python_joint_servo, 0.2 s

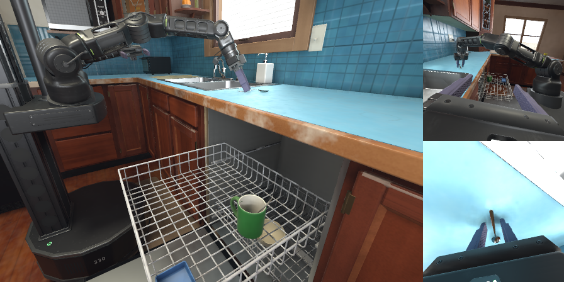R joints -16 69 -78 49 -140 -57 19, 732 -434 926, 32 -35 -88, 74 67 0, 36. L joints 91 70 103 127 -13 54 102, 384 80 1077, 3 -98 -17, -99 -1 -14, 110. Torso joints 503. Camera 142 -1099 1031, 48 79 -38, 85 -52 -1
right.servo_j([-0.284, 1.198, -1.357, 0.861, -2.441, -0.999, 0.337])
right.gripper.move(0.036)
left.servo_j([1.583, 1.227, 1.800, 2.223, -0.220, 0.948, 1.788])
left.gripper.move(0.110)
torso.move(0.503)

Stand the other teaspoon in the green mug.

right.servo_j([-0.279, 1.202, -1.355, 0.857, -2.440, -0.997, 0.338])
right.gripper.move(0.000)
left.servo_j([1.582, 1.226, 1.800, 2.222, -0.220, 0.948, 1.788])
